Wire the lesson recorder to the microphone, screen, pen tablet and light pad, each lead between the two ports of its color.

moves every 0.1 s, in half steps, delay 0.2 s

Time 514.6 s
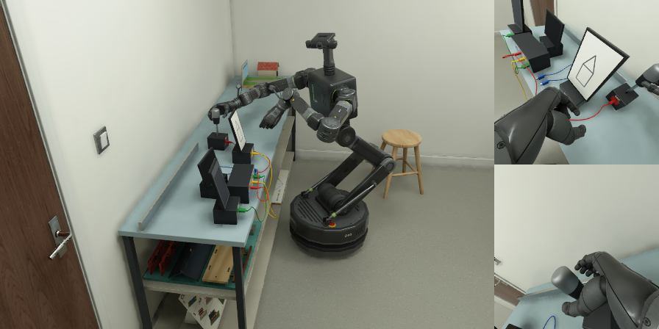C528 R448720809469526408405500532069t515505625i521589625m504589625r488589621l473590609e515722916 L511723784458572555553471580010t515472625i515435625m506456575r490460566l479461560e588705717

hold
hold
hold
Rt500504500i500495500m500495500r500495500l500495500
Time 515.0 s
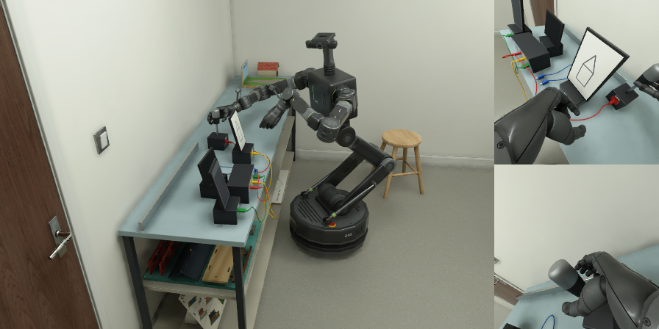C528 R447723807469526408405500532069t515505625i521589625m504589625r488589621l473590609e515723915 L511723784458572555553471580010t515472625i515435625m506456575r490460566l479461560e588705717

Rl500495500
R502498500t500504500i500495500m500495500r500495500l500497500
Rt500504500i500495500m500495500r500495500l499501499
Rt500504500i500495500m500495500r500495500l499503498
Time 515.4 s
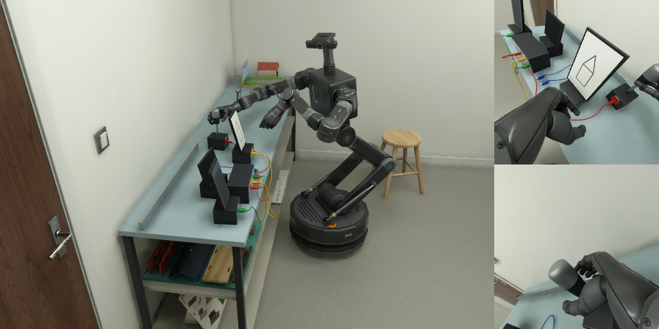C528 R447723807469526408405500532061t515508625i521584625m504584625r488585622l473583611e515723915 L511723784458572555553471580010t515472625i515435625m506456575r490460566l479461560e588705717

Rt500504500i500495500m500495500r500495500l499505498
Rt500504500i500495500m500495500r500495500l499508498
Rt500504500i500495500m500495500r500495500l499508498
Rt500504500i500495500m500495500r500495500
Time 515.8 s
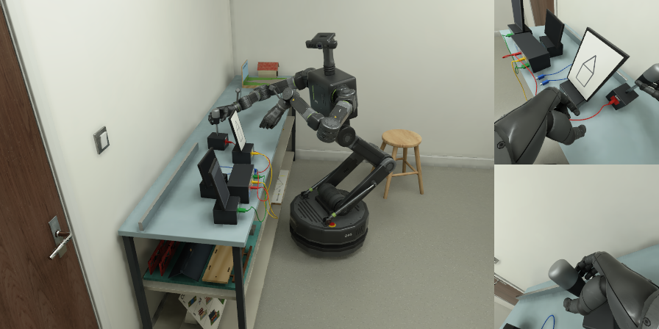C528 R447723807469526408405500532051t515512625i521579625m504579625r488579622l473583611e515723915 L511723784458572555553471580010t515472625i515435625m506456575r490460566l479461560e588705717

Rt500504500i500495500m500495500r500495500
Rt499504500i500495500m500495500r500495500
Rt499504500i500495500m500495500r500495500
Rt500504500i501500500m500495500r500495500
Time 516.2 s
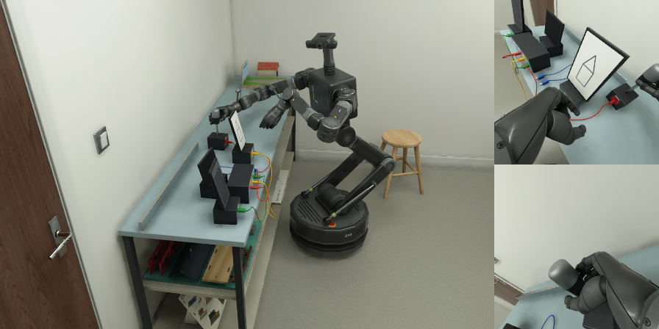C528 R447723807469526408405500532039t515517625i521572626m504572625r488572622l472590609e515723915 L511723784458572555553471580010t515472625i515435625m506456575r490460566l479461560e588705717

Rt500505500i500501500m500499500r500495500
Rt500505500r500495500
Rt500501500r500495500
Rt501516496i500489498m500492498r500498499
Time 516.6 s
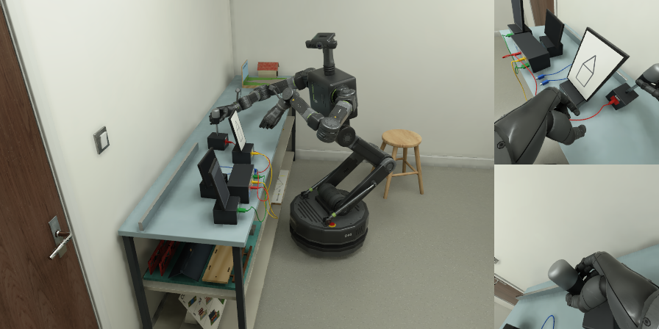C528 R447723807469526408405500532035t515522625i521572626m504571626r488567622l472590609e515723915 L511723784458572555553471580010t515472625i515435625m506456575r490460566l479461560e588705717

Rt503533489i500480495m501487496r500495498l500499500
Rt503533488r500495498
Rt503533488i499481495m500487496r500496499l500498500
Ri499481494m500486495l500498501
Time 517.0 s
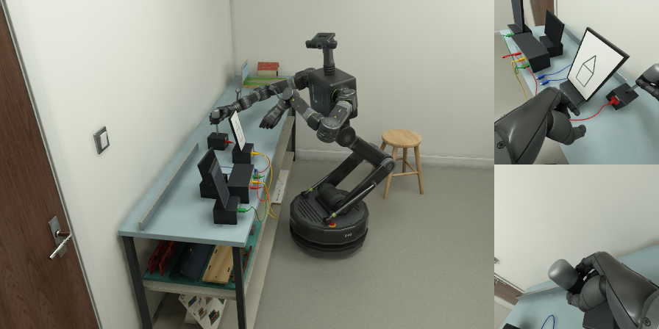C528 R447723807469526408405500532030t515524624i521570626m504570626r487564621l472589609e515723915 L511723784458572555553471580010t515472625i515435625m506456575r490460566l479461560e588705717

Ri499480494l500497501
Rt504535486i499479493m501485495
Rl501500500
Rt504537485i499478493r501498500l500501500
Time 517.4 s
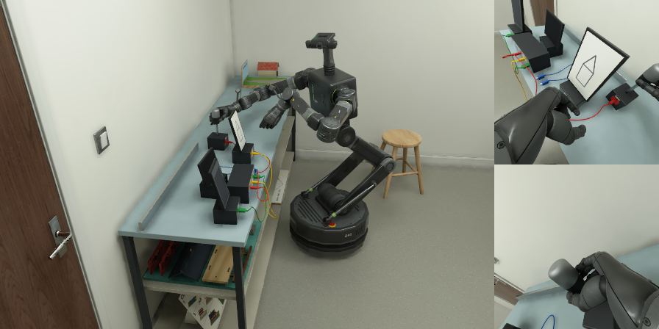C528 R447723807469526408405500532030t515525624i521570626m504570626r487562621l472586610e515723914 L511723784458572555553471580010t515472625i515435625m506456575r490460566l479461560e588705717

Rt505543480i499474491m500483494r501497499
R504492503t506544478i499473490m500482493r501496499
R502488502l500501500
R502480502
R498472500
R495462495500498502500
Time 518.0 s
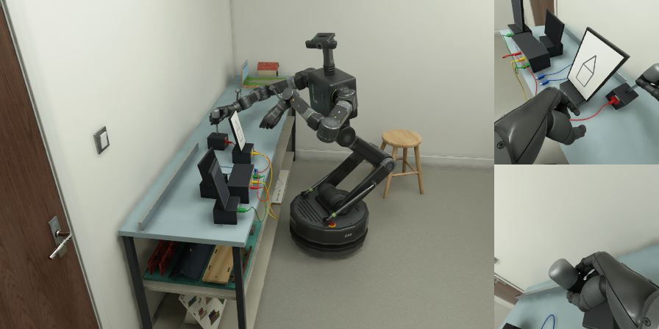C528 R447723807469527409405501532029t515525624i522570626m503570626r488562621l472587610e514723914 L511723784458572555553471580010t515472625i515435625m506456575r490460566l479461560e588705717

R492456486498496502500
R492458480500492502500
R491466472500490502500e486472477
R490474466500488502500e487474471
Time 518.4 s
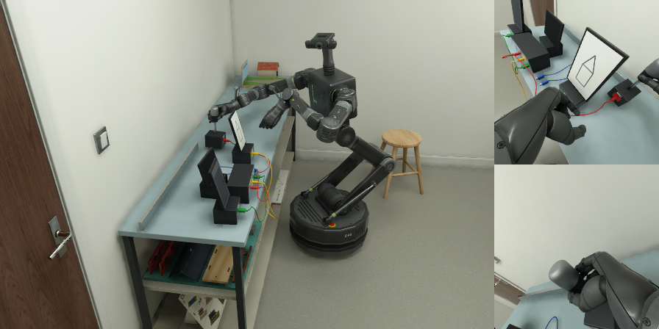C528 R445718805471526408405501530029t513525624i522569625m503570626r487562621l472587610e513721913 L511723784458572555553471580010t515472625i515435625m506456575r490460566l479461560e588705717

R492482460500486500500e488478465
R492486456500484500500e489480463
R495488452498484502500e489480461
R497492451500486502500e490480457
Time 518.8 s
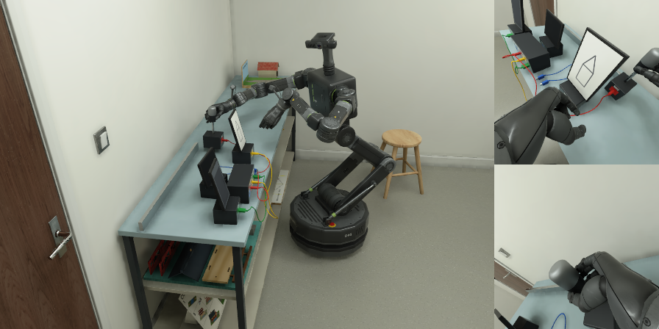C528 R443715795481526405402501520029t513525624i522569625m503570626r487562621l472587610e511715906 L511723784458572555553471580010t515472625i515435625m506456575r490460566l479461560e588705717

R497492453500488502500t510544478e491480453
R499494455500490500500e495484454
R498500459500492500500e497488455
R499502465e498492457
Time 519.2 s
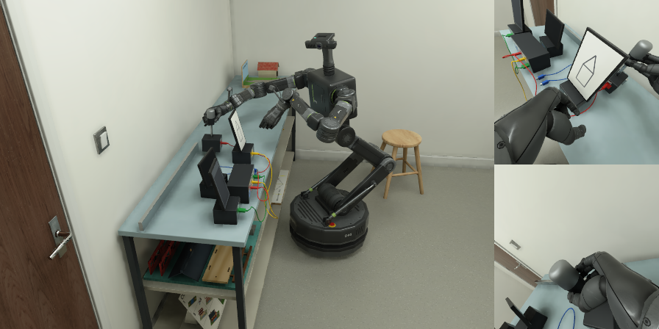C528 R442716785490526404401500511029t514525624i522569625m503570626r487562621l472587610e509712897 L511723784458572555553471580010t515472625i515435625m506456575r490460566l479461560e588705717

R497506471500496502500e499496463
R498510479e502502470
R500514488e501506476
R501510494e503508484
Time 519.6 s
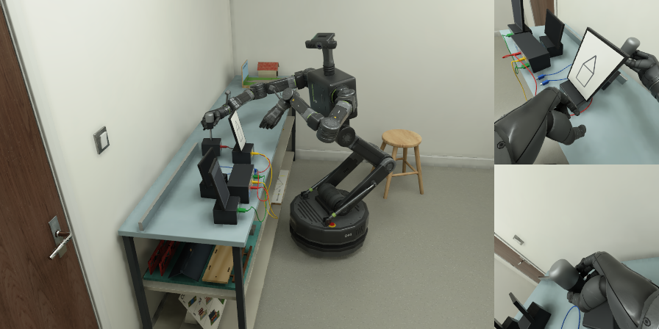C528 R441719778493526404400500507029t514525624i522570625m503570626r487562621l472587610e509712890 L511723784458572555553471580010t515472625i515435625m506456575r490460566l479461560e588705717

R502508498e502508488
R504502503e500504492
R504498503e501502496
Re501500496
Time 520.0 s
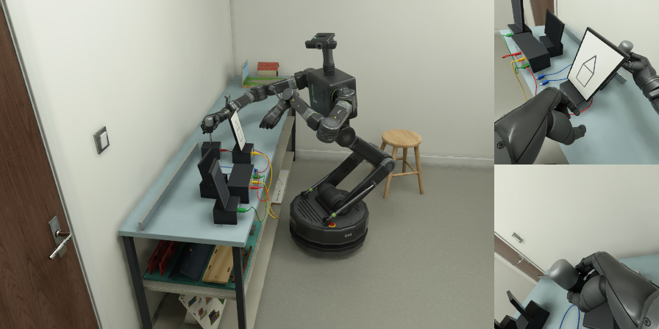C528 R440722777493526404400500507029t514525624i522570625m503570626r487562621l472587610e510714888 L511723784458572555553471580010t515472625i515435625m506456575r490460566l479461560e588705717

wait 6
R503492505
hold
R503490505
hold
hold
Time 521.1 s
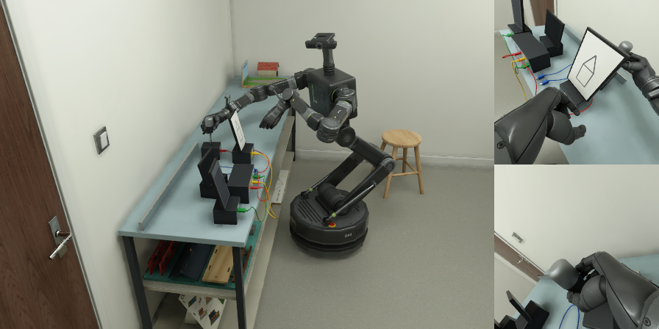C528 R440723776493526404400500507029t515525624i522570625m503570626r488562621l472587610e510714888 L511723784458572555553471580010t515472625i515435625m506456575r490460566l479461560e588705717

R506494503
R506498503
R503502505
R503504505
Rt509544478i498472489m501481492
hold
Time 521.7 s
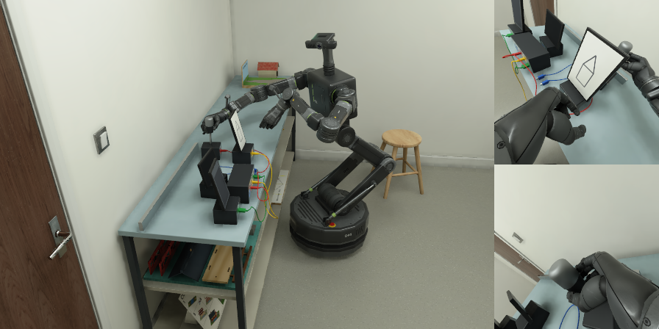C528 R440723777493526404400500507029t515525624i522570625m503570626r488562621l472587610e510715888 L511723784458572555553471580010t515472625i515435625m506456575r490460566l479461560e588705717

hold
R506504503
R506506503
hold
hold
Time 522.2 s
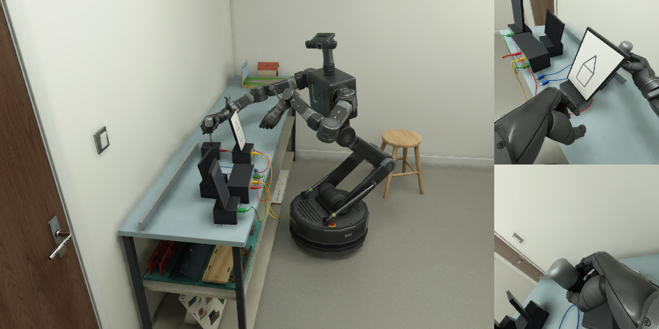C528 R440723776493526404400499507029t516525624i522570625m504570626r488561621l472587610e510715888 L511723784458572555553471580010t515472625i515435625m506456575r490460566l479461560e588705717

R503492505500500500500
hold
hold
hold
R503490505
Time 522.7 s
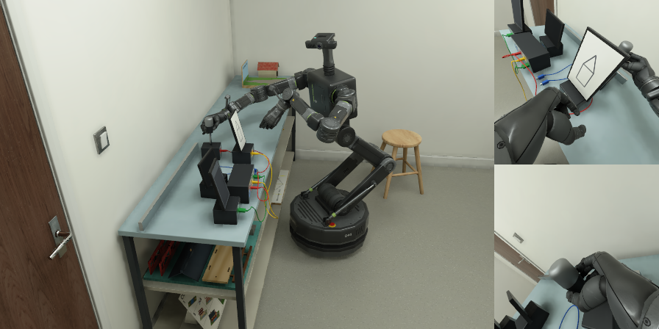C528 R440723776493526404400499507029t516525624i522570625m504569625r488561621l472587610e510715888 L511723784458572555553471580010t515472625i515435625m506456575r490460566l479461560e588705717

hold
Rt507544478r500498500
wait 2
Rr500501500
hold
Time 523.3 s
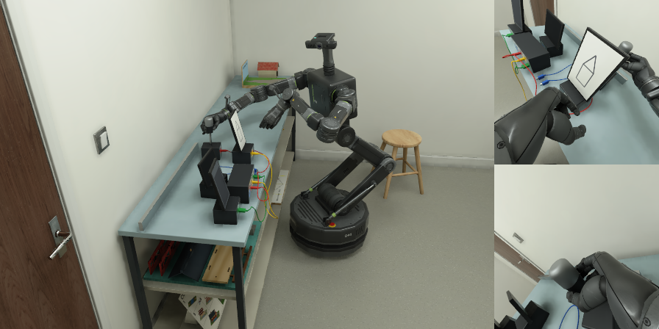C528 R440723777493526404400499507029t515525624i522570625m503569625r487561621l472587610e510715888 L511723784458572555553471580010t515472625i515435625m506456575r490460566l479461560e588705717

hold
Rt507544479r501498500
R504496503t504528490i498482495m501488496r501499500
Rt501505499i500497499m500498499r500500499l500501500
Rt500499500i500501500m500501500r500501500
Rt500499500i501501500m500501500r500502500l500502499
Rt500498500i501501500m500501500r500503500l500502499
Rt501498500i500501500m500501500r500503500
Rt500492499i500505499m500506499r500511500l500507498
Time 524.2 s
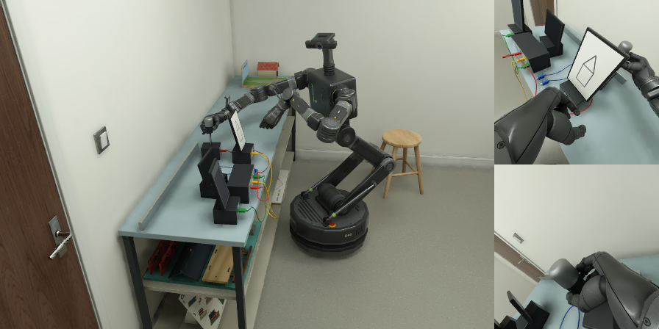C528 R440723776493525404400499507034t515523624i521573626m503572626r487562621l472588610e510715887 L511723784458572555553471580010t515472625i515435625m506456575r490460566l479461560e588705717

Rt500489500i499511499m501512499r500519500l500511496
Rt500485500i499518499m501518498r500527499l499513494
Rt500487501m501513500r501525499l500509496
Rt500492500i500505500m500504500r501512499
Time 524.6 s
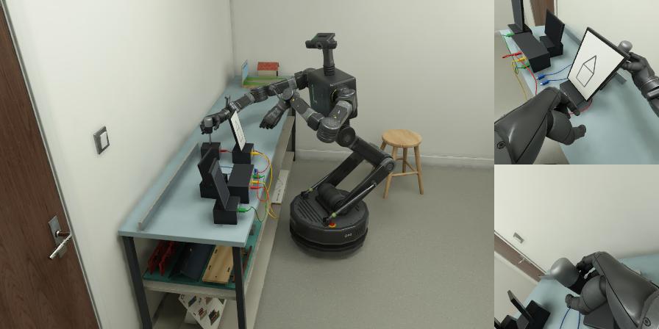C528 R441723776493525403400499507048t515516624i521580625m503579625r486571621l471595607e510715887 L511723784458572555553471580010t515472625i515435625m506456575r490460566l479461560e588705717

Rt500497500i500498500r501501501l501503498
Rr500496501
Ri500498500l501499500
Rl500498501
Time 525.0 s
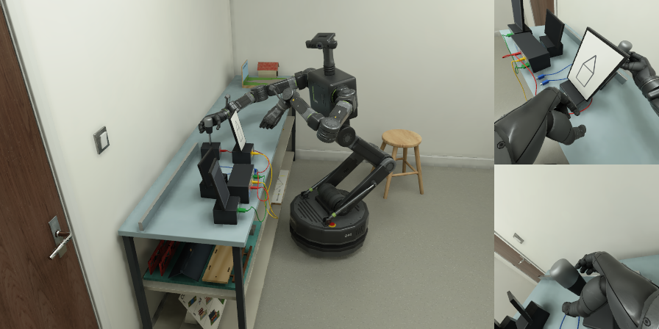C528 R440722777493525404400499507071t515504624i521591625m504590625r488593621l472604602e510715888 L511723784458572555553471580010t515472625i515435625m506456575r490460566l479461560e588705717

Rl500497502
R502498502
Rl500496502
Rl500496502
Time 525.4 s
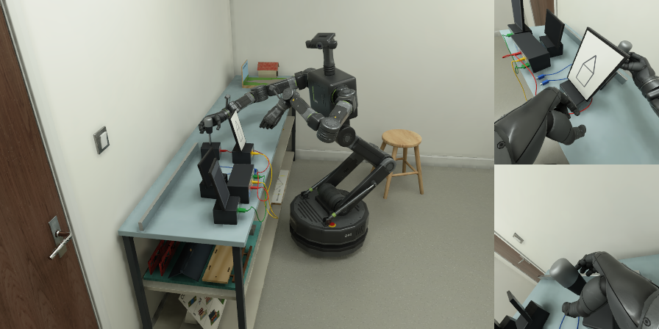C528 R440723777493526404400499507070t515504624i521590625m504590625r487590621l472602603e510715887 L511723784458572555553471580010t515472625i515435625m506456575r490460566l479461560e588705717

Rl500497502
R503496505500500498500l500497502
Rl500496502
Rl500496502
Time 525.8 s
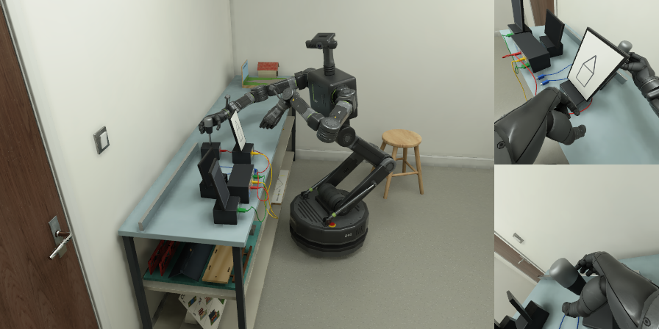C528 R440723777493526404400499507070t515504624i521590625m504590625r487590621l472598606e510715887 L511723784458572555553471580010t515472625i515435625m506456575r490460566l479461560e588705717

Rl500497501
Rl501497501
Rt500502500i500497500m500498500r500498500l500499500
R503498507t500508500i500491500m500493500r500492500l500495501
R504496511t500513500i500487500m500488500r500488500l500490501
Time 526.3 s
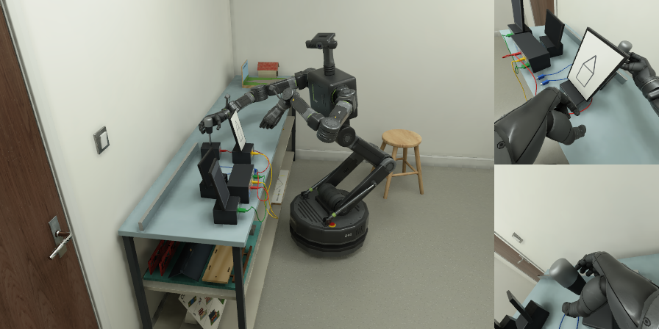C528 R440723777493526404400500507070t515504624i521590625m504590625r487590621l472592608e510714888 L511723784458572555553471580010t515472625i515435625m506456575r490460566l479461560e588705717

R506482522t500512500i500493500m500488500r500489500l500492501
R506464532t500509500i500495500m500498500r500495500l500492500
R505450538t502523496i500487499m500496499r500496500l500494500
R505450540t504539486i500476495m500490497r500499500l500496500
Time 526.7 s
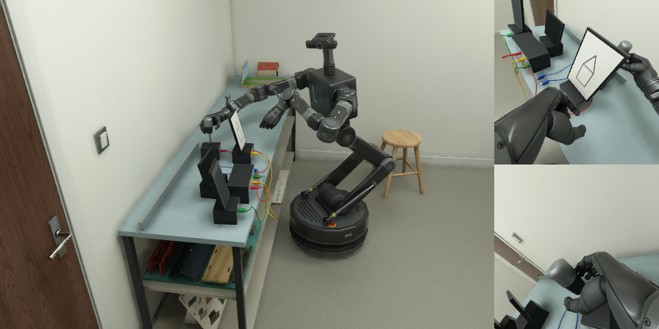C528 R441721780493526404400500507046t515517624i521579625m504577625r487578621l472583609e509713892 L511723784458572555553471580010t515472625i515435625m506456575r490460566l479461560e588705717

R505462527t504537485i500477494m500486497r500499500
R504484513t498481504i500509502m500501501
hold
hold
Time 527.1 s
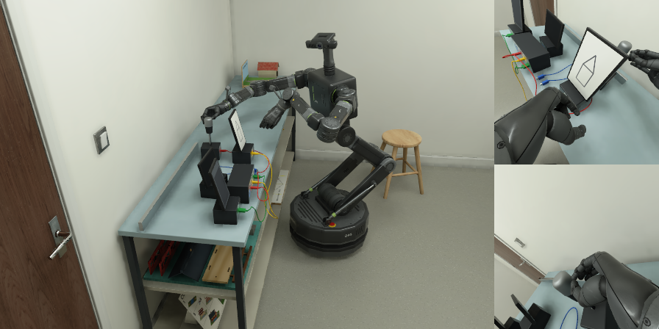C528 R442713786493526404400500507000t518551614i521559622m504567623r487576622l472578609e509709898 L511723784458572555553471580010t515472625i515435625m506456575r490460566l479461560e588705717

hold
R502496502 L502496502
R502486502e503502494 L502488502e499504504
R504472503e510506490 L504476501e498506510
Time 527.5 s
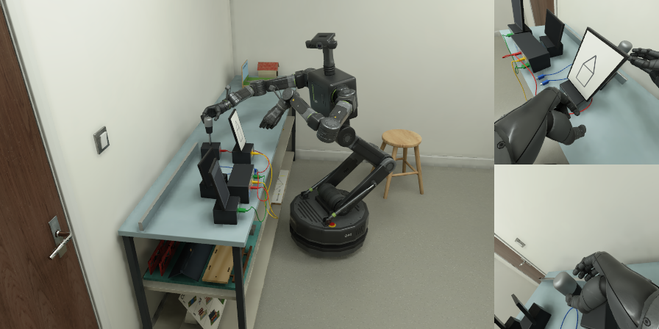C528 R441713786493526404400500507041t515519624i521575626m504575625r487576622l472578609e509709898 L511723784458572555553471580010t515472625i515435625m506456575r490460566l479461560e588705717

R504458501e518502483 L504462501e501498515
R504450501e520492479 L504452501e503488517
R504440503e521484478 L502442502500500502500e500482518
R504446503e520478479 L502446502e500478518
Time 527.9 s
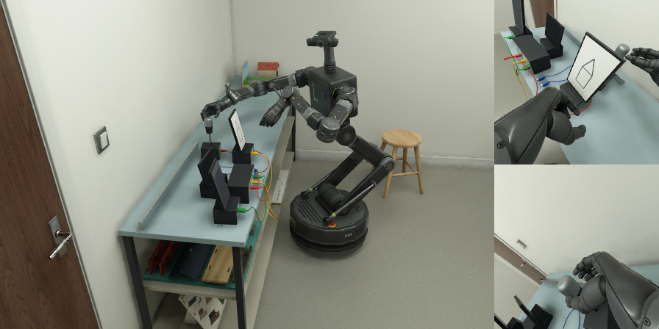C528 R442707786493526404400500507041t515518624i521575626m504575625r487576622l472578609e511709895 L512717784458572555553471580010t515472625i515435625m506456575r490460566l479461560e588704719

R502454502e518472481 L500452502e503474515
R500458500e518470481 L500456502e504472513
R500458502e516470483 L502460502e506472511
R502458500e515468485 L502460502e504474511
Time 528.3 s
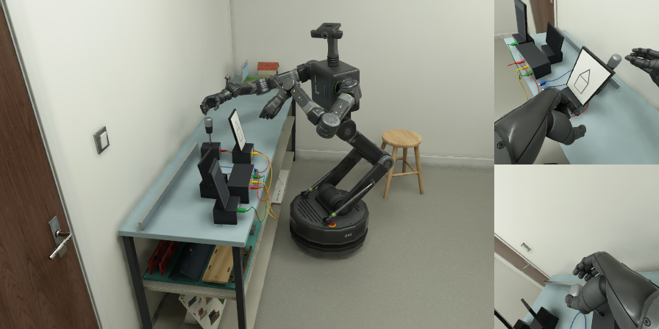C528 R442696786493526404400500507041t515518624i521575626m504575625r487576622l472578609e515703892 L512707784457572555553471580010t515472625i515435625m506456575r490460566l479461560e588699722

R502456502e515468485 L502456500e502472513
R502460500e513468484 L502458502e502474513
R502462502e513468484 L502460502e502474513
R502458502e513466484 L500458502e502472513
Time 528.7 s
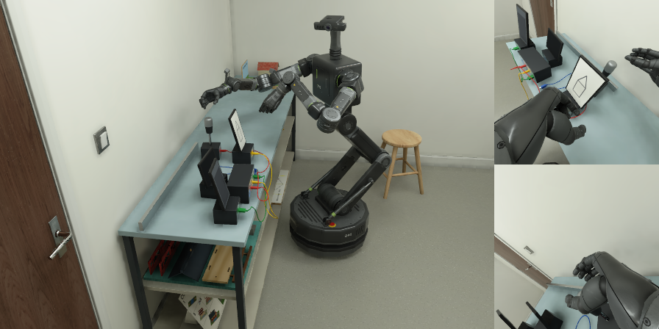C528 R442689786493526404400500507041t515518624i521575626m504575625r487576622l472578609e517699889 L512699784457572555553471580010t515472625i515435625m506456575r490460566l479461560e589695724

R502456502e514466482 L500456502e502472513
R500458502e514466480 L502456500500500498500e499474514
R500458502e514468480 L502458500e499478516
R502462500e514472478 L502462502e499482516
